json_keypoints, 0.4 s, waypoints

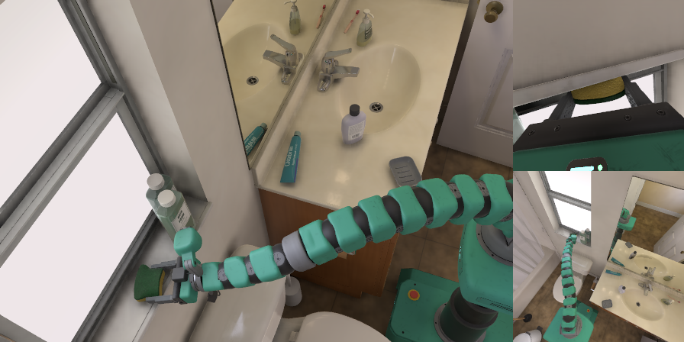R 867 498 627, 91 35 -24, -36 93 -1, 78. Camera 312 770 1759, 32 -49 -81, -91 -39 -12
{"arm": {"points": [758.5, 456.2, 655.0, 884.9, 452.9, 627.2, 849.4, 543.9, 626.2]}}

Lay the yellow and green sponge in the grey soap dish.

{"arm": {"points": [731.3, 473.6, 688.9, 857.4, 471.3, 660.8, 822.3, 560.6, 659.9]}}
